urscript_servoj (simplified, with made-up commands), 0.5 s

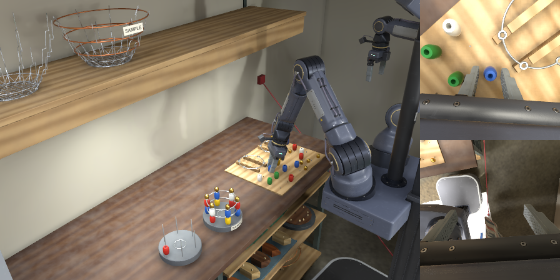R joints -17 -19 -22 102 -27 93 -6, 279 -377 377, 0 0 -100, 0 -100 0, 110. L joints -33 55 -22 107 -35 26 104, 467 117 32, 14 19 -97, 80 -60 0, 36. Torso joints 564. Base. Camera -429 1287 993, 65 -59 -48, -69 -73 -4
right: servoj([-0.3008, -0.3364, -0.3902, 1.7889, -0.4764, 1.6216, -0.1088])
right: rq_move(0)
left: servoj([-0.5749, 0.9538, -0.3771, 1.8681, -0.6126, 0.4614, 1.8152])
left: rq_move(173)
set_torso([0.564])
set_base([0.000, 0.000, 0.0000])

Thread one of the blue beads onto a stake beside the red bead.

left: servoj([-0.5745, 0.9571, -0.3764, 1.8651, -0.6114, 0.4618, 1.8154])
left: rq_move(233)
